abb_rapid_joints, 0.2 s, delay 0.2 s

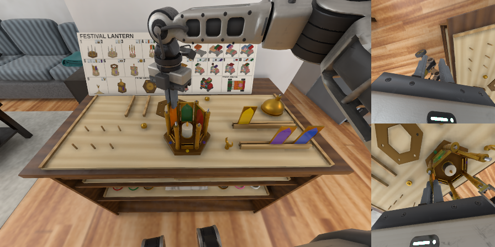R joints 105 14 -101 81 -74 85 -77, 476 -25 156, 0 1 -100, -62 -78 0, 4. L joints 111 96 -90 119 -81 110 -101, 292 425 194, 0 0 -100, 81 -58 0, 30. Torso joints 353. Base. Head -9 46. Camera 120 -13 427, 69 -11 -72, -16 -99 0
T_ROB_R: MoveAbsJ [105.5,14.3,-101.0,80.7,-73.9,85.4,-77.1], vmax, fine, tool0;
T_ROB_R: g_MoveTo 4.3;
T_ROB_L: MoveAbsJ [111.2,96.3,-89.6,119.4,-81.0,109.7,-100.9], vmax, fine, tool0;
T_ROB_L: g_MoveTo 29.7;
Set_torso [353.0];
Set_base [0.0,0.0,0.0];
Set_head [-9.0,45.9];

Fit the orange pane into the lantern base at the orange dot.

T_ROB_R: MoveAbsJ [102.7,14.5,-102.5,81.7,-76.3,82.5,-76.5], vmax, fine, tool0;
T_ROB_R: g_MoveTo 6.0;
